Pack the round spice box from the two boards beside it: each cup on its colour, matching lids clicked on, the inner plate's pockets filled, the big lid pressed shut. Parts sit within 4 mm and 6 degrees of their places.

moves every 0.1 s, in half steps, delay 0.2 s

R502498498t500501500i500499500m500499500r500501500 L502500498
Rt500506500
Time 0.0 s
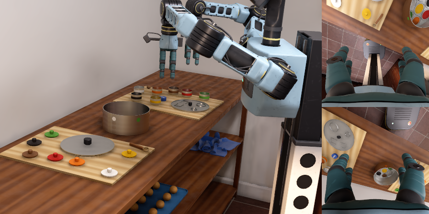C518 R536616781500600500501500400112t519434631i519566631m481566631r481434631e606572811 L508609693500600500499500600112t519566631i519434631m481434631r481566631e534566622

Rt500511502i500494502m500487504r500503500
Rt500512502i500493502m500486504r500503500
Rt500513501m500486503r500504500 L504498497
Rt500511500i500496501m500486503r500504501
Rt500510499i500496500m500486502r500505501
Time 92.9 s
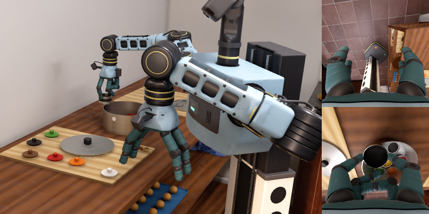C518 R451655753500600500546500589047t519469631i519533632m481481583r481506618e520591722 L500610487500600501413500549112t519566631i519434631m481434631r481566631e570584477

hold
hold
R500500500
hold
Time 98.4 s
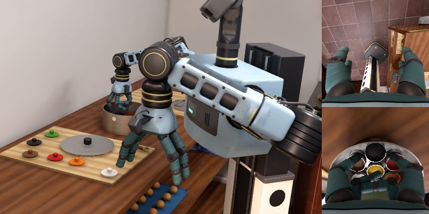C518 R464672769500600501583500555060t519462631i519538631m481481583r481506618e517596718 L499609484500600500413500549112t519566631i519434631m481434631r481566631e568584473

R440456432500484500500r500504498
R418478409500478500500e478500501
R401490391500474500500
R392498382498472500500
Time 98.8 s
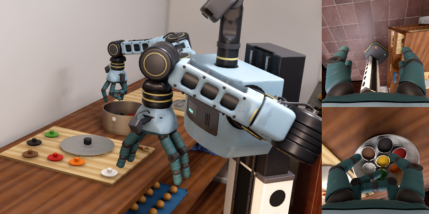C518 R457661761500600501579500561060t519462631i519538631m481481583r481506618e519592718 L499609483500600500413500549112t519566631i519434631m481434631r481566631e568584473

R392506380498472500500
R392516380498472500500
R394526382500472500500
R394532382500472502500
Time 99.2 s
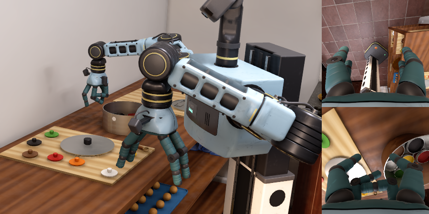C518 R438661742500600500568500573060t519462631i519538631m481481583r481506618e511593718 L499609483500600500413500549112t519566631i519434631m481434631r481566631e569584473

R396536382500472502500
R394536382498472502500
R396536382498472502500
R396536386500472502500
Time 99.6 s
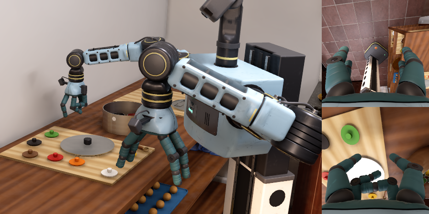C518 R420667722500600501555499583060t519462631i519538631m481481583r481506618e497596714 L499609483500600500413500549112t519566631i519434631m481434631r481566631e569584473

R401534389500474502500
R408532398500476502500
R427524418500480502500
R447518441500486502500
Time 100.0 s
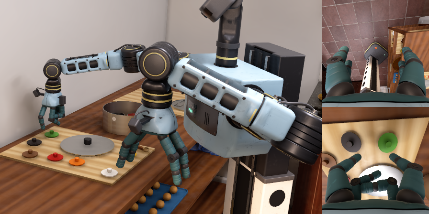C518 R402673702500600500541500591060t519462631i519538631m481481583r481506618e479603704 L499609483500600500413500549112t519566631i519434631m481434631r481566631e569584473

R471508468
R488502486500496502500
hold
hold
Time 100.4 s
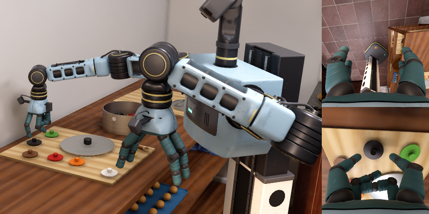C518 R393676692500600500534500594060t519462631i519538631m481481583r481506618e468607693 L499609483500600500413500549112t519566631i519434631m481434631r481566631e569584473

hold
Rt500506500i500494500m500508524r500482510
Rt500512500i500488500m500542548r500471513
Rt500512500 L502500500
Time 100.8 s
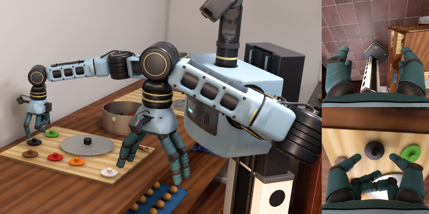C518 R392676692500600500533500594060t519462631i519538631m481481584r481505619e468607693 L499609483500600500413500549112t519566631i519434631m481434631r481566631e569584473

Rt500501500i500499500r500490503
Rt500504499i500492498m500512508r500504499
Rt500504500i500494499m500508502r500498500
Rt500506499i500492498m500497499r500504498
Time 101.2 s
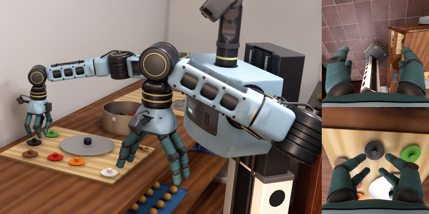C518 R392676692500600500533500594041t519472631i519529631m481518630r481479631e468607693 L499609483500600500413500549112t519566631i519434631m481434631r481566631e569584473

Rt500510497i500486496m500489496r500511496
R502502500t500501500i500500501m500504501r500496501
R502514498
R501526496t500496502
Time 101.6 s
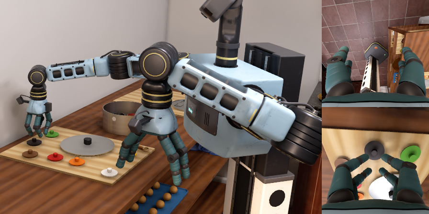C518 R392676692500600500534500594021t519481629i519518629m481514629r481486628e468607693 L499609483500600500413500549112t519566631i519434631m481434631r481566631e569584473

R501534496
R502532498
R502522500
R504512499
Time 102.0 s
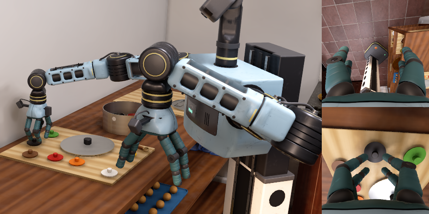C518 R392681692500600500533500594029t519477631i519523631m481523631r481477631e467608692 L499609483500600500413500549112t519566631i519434631m481434631r481566631e569584473

hold
hold
hold
hold
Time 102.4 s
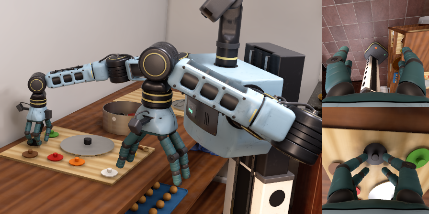C518 R392683691500600500533500594030t519477631i519523631m481523631r481477631e467610691 L499609483500600500413500549112t519566631i519434631m481434631r481566631e569584473

Rt500512500i500489500m500488500r500511500
Rt500509497i500487496m500487496r500513496
Rt500517493i500473489m500474489r500526489
Rt500522489i500466481m500467481r500534481
R502496500i500470484m500474485r500526485
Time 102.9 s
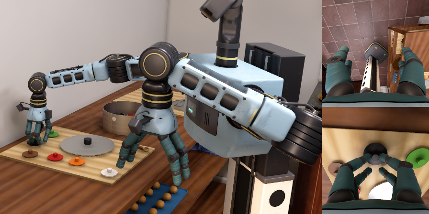C518 R392683692500600500534500594013t519485630i519514630m481513630r481487630e467610691 L499609483500600500413500549112t519566631i519434631m481434631r481566631e569584473

Rm500479488r500521488
R507486505t500519491i500471483
R514470512500504500500m500479487
R531454530500508500500i500470482e528470540
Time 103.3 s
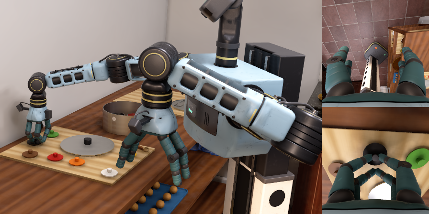C518 R392683692500600500533500594009t519488629i519513630m481505627r481495627e467610691 L499609483500600500413500549112t519566631i519434631m481434631r481566631e569584473

R553444555500514500500
R576444578500518500500
R593448596500522500500
R600454605500524498500
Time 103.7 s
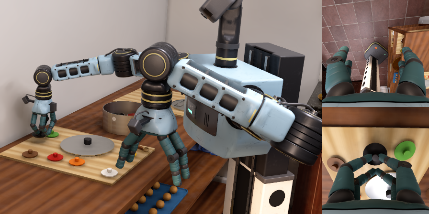C518 R398676698499600500538500592009t519487629i519513630m481505627r481495627e472605698 L499609483500600500413500549112t519566631i519434631m481434631r481566631e569584473

R603458608500526498500
R605460608500526498500
R605460610498526498500
R605460610498526498500
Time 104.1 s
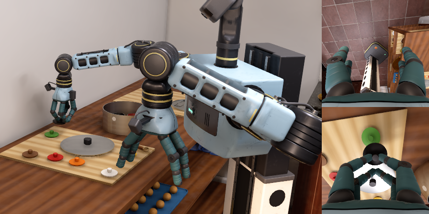C518 R414668715499600501551500586009t519487629i519513630m481505627r481495627e488600710 L499609483500600500413500549112t519566631i519434631m481434631r481566631e569584473

R605460612500528498500e586478524
R605462610500526498500
R607470610500526500500
R607480610500526500500
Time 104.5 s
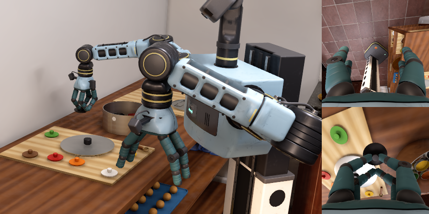C518 R432661734499600500564500577009t519488629i519513630m481505627r481495627e504594716 L499609483500600500413500549112t519566631i519434631m481434631r481566631e569584473

R607492612500528500500
R603502608500526498500
R596508601502524498500
R581508585502520500500
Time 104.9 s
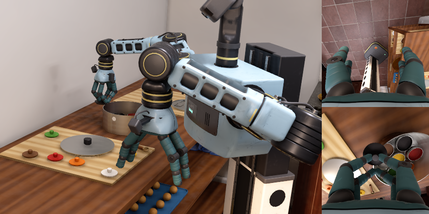C518 R449659753499600500575501566009t519488629i519513630m481505627r481495627e516592718 L499609483500600500413500549112t519566631i519434631m481434631r481566631e569584473

R564506565502516500500
R543504542502510500500
R523502521
hold
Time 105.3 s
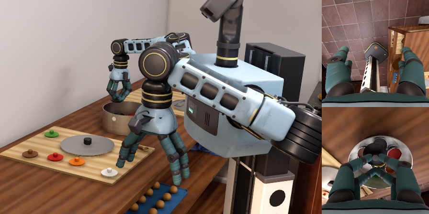C518 R462660767499600500582501557009t519488629i519513630m481505627r481495627e520592718 L499609483500600500413500549112t519566631i519434631m481434631r481566631e568584473

hold
hold
R502512500493500495500
R502528500486500490500
R498548500482500486500
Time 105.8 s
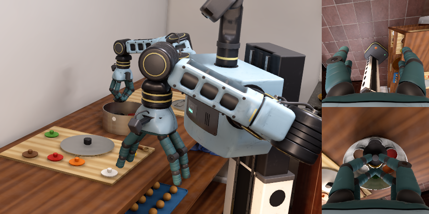C518 R464661769500600500583500556009t519488629i519513630m481505627r481495627e520592718 L499609483500600500413500549112t519566631i519434631m481434631r481566631e568584473

R496560503482500488500
R496554503489500492500
R500542502
R502530502
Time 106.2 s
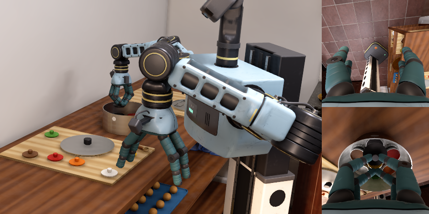C518 R464668769506599491583500556009t519488629i519513630m481505627r481495627e510597718 L499609483500600500413500549112t519566631i519434631m481434631r481566631e569584473

R502522502
R501512504
R498508502502500502500t500518492i500469481
R502508502507500505500
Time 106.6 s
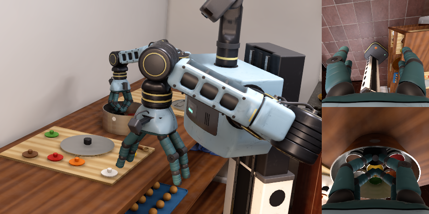C518 R464675769508599488583500556009t519488629i519513630m481505627r481495627e503600716 L499609483500600500413500549112t519566631i519434631m481434631r481566631e569584473

R504506499513500508500
R506506497518500512500e571486514
R505506495518500514500
R503510493
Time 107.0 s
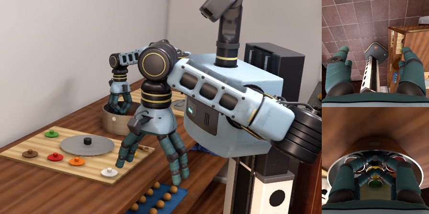C518 R464677770506599492583499556009t519487629i519512630m481505627r481495627e506600717 L499609483500600500413500549112t519566631i519434631m481434631r481566631e568584473

R501514496507500505500
R502514498
hold
R502510500498500500500
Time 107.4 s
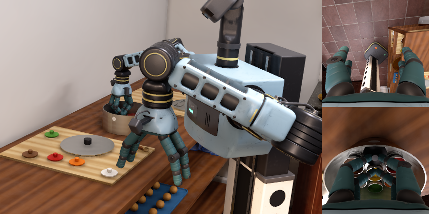C518 R464678769500600500583499555009t519487629i519512630m481505627r481495627e515598718 L499609483500600500413500549112t519566631i519434631m481434631r481566631e568584473

hold
hold
R500504500t500514494i500477488m500484491r500516491
R500500500t500505498i500492496m500494497r500506497
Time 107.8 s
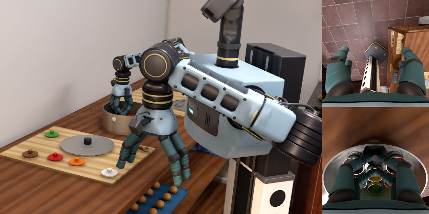C518 R464678769500600501583500555009t519487629i519512629m481505627r481495627e515598718 L499610483500600500413500549112t519566631i519434631m481434631r481566631e568584473

R500498500t500499500i500501500m500501500r500499500
R502494498t500497500i500503500m500503500r500497500
R502476498t500495500i500504500m500505500r500495500
R501454496t500492501i500508501m500511502r500489502
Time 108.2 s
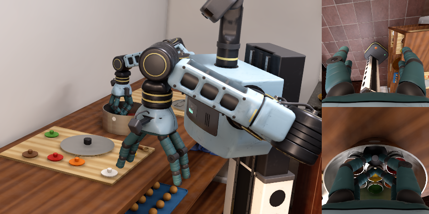C518 R464678769500600501583500555012t519485630i519514630m481507628r481493627e515598718 L499609483500600500413500549112t519566631i519434631m481434631r481566631e568584473

R496430488500496500500t500494501m500512503r500488503
R486420474500492500500t500496501m500511503r500489503
R466426446498482500500r500493502
R448440419498474500500m500504501
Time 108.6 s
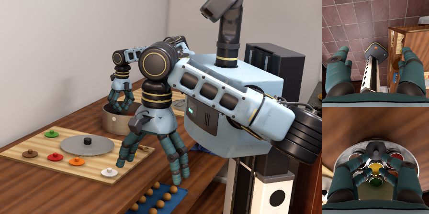C518 R463670768500600501583500556026t519478630i519521631m481517629r481483629e518595718 L499609483500600500413500549112t519566631i519434631m481434631r481566631e568584473

R430462393498464500500r500497501
R421482376500460498500i500501500
R414496369498458500500m500501500
R414504367498458500500
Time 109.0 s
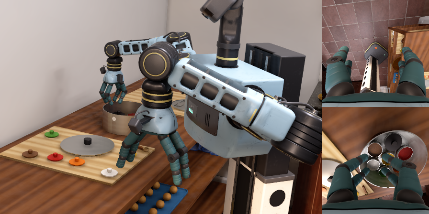C518 R454660754500600501573500569028t519477631i519522631m481522631r481478631e520591718 L499609483500600500413500549112t519566631i519434631m481434631r481566631e568584473

R414512367498458500500
R416520369498458500500
R416526371498458500500
R416528371498458500500
